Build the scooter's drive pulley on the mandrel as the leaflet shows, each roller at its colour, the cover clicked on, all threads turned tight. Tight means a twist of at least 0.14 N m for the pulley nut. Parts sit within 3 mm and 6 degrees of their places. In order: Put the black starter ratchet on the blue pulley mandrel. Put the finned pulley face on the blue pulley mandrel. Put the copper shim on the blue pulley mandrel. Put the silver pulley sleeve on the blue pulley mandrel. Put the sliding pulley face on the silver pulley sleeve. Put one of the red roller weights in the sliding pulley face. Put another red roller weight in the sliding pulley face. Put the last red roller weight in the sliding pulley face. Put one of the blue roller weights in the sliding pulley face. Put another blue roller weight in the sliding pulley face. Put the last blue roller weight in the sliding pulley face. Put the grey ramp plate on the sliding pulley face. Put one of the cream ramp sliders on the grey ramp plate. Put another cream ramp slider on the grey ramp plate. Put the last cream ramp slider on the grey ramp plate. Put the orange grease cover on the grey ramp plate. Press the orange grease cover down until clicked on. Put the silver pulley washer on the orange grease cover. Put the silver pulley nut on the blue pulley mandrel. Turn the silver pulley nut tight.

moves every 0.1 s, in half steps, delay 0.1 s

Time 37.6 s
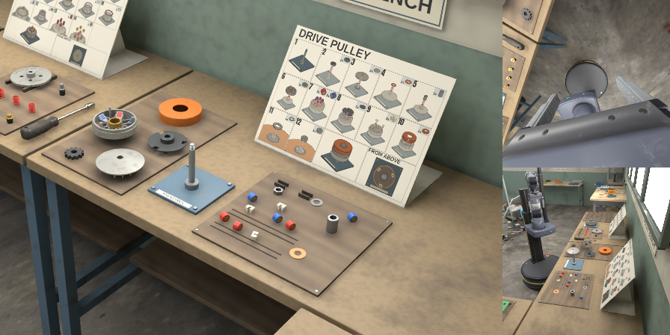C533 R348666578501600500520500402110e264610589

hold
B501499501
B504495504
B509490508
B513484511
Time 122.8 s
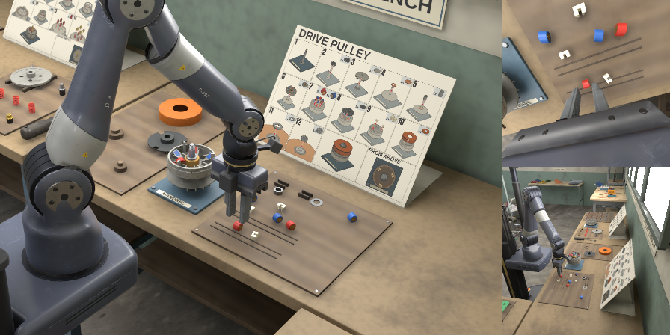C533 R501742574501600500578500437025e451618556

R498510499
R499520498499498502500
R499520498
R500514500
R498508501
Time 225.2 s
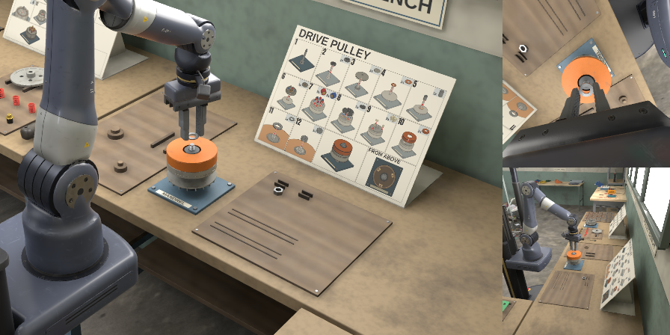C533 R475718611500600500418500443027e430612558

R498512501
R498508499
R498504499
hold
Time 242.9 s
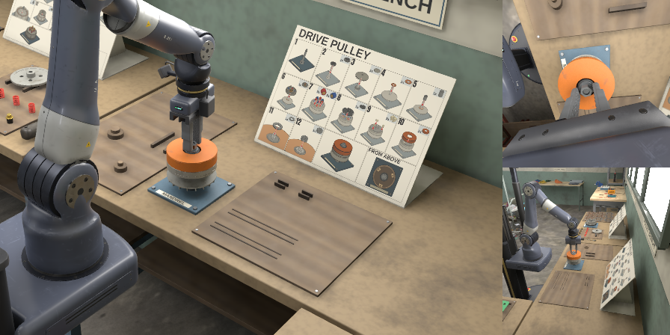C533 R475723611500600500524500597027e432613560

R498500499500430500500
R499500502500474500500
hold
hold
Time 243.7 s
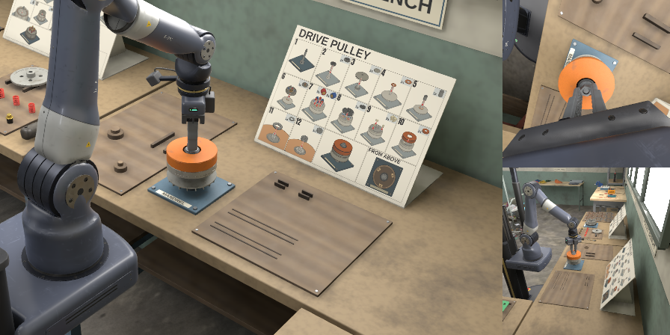C533 R475723611500600500493500600019e432613560

R498502501500508500500
R498502501501548498492
R498502501501592498500
R498502501500612500500
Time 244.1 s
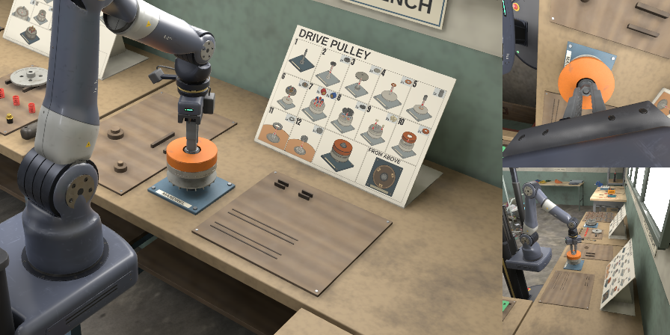C533 R475723611500600500528500596018e432613560

R498502501500616500500
R498502501498618499500
R498502501498618499500
R498502501500614500500
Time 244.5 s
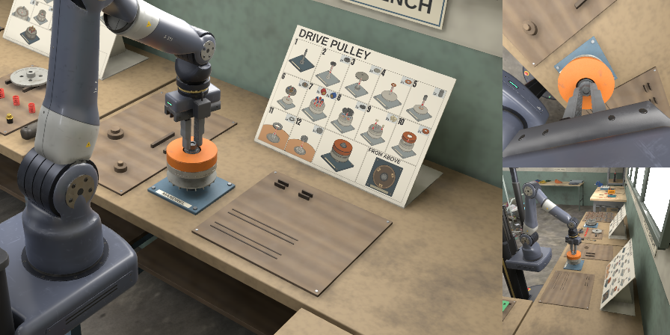C533 R475723611500600500592500540018e432613560

R498502501501614498500
R498502501499618498500
R499502502500618500500
R499502502500616500500
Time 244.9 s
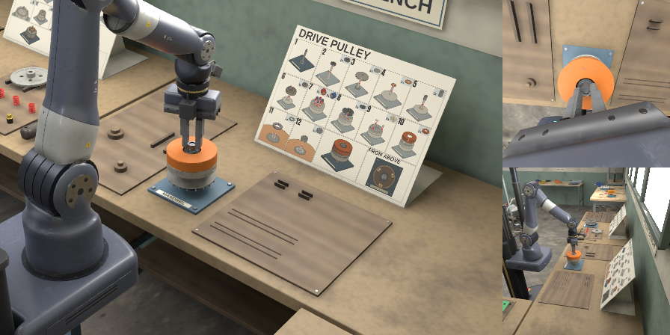C533 R475723611499600500590500456018e432613560

R499502502501616498500
R499502502501614498500
R499502502500618500500
R499502502498616499500
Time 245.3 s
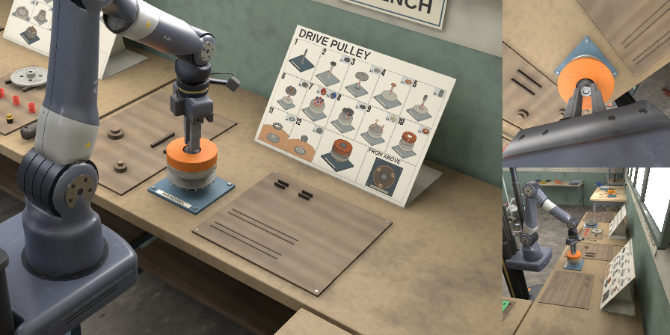C533 R475723611499600501524501403018e432613560

R499502502499618498500
R499502502499618498500
R499502502501618498500
R499502502501618498500
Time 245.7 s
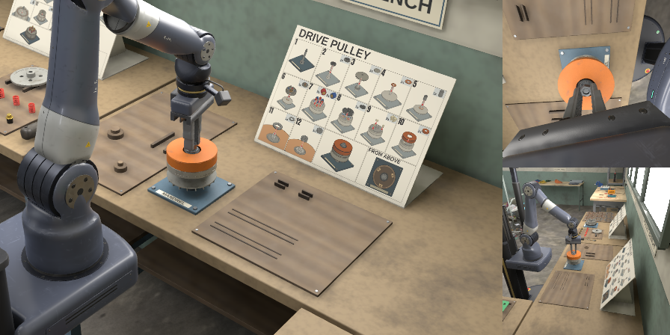C533 R475723611500600500449500414018e432613560

R499502502499616498500
R499502502499616498500
R498502501501616498500
R498502499501616498500
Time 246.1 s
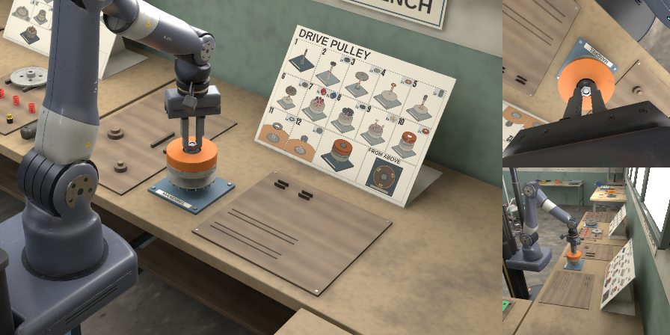C533 R475723611500600500401500484018e432613560

R498502499500606500500
R498502499498568499500
hold
R498502501500504500500
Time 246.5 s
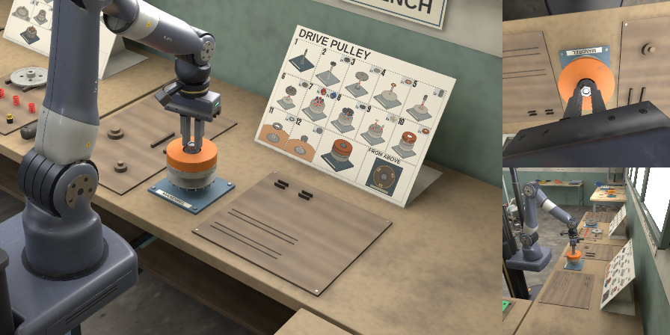C533 R475723611500600500410500544018e432613560

hold
hold
R498502501500500500510
R498502501500500500509
hold
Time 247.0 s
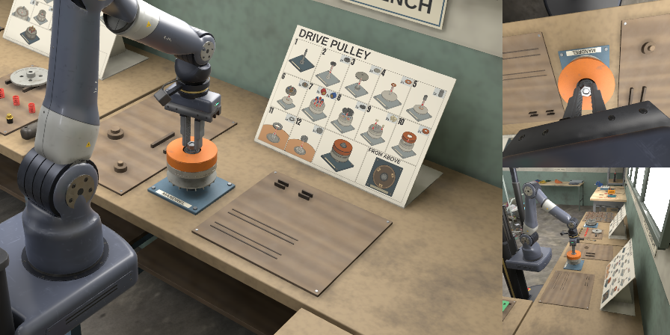C533 R475723612500600500411500545025e432613560

hold
R498500499500492500500
R498500499500452500500
R500500500500408500500
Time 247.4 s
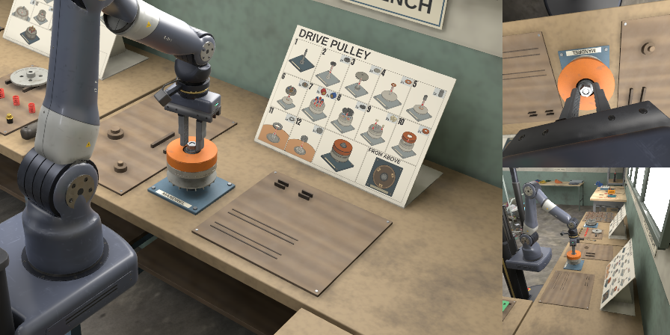C533 R475723611500600500408500538027e432613560

R499500502500388500500
R498500501500384500500
R498500501500382500500
R498500499500382500500
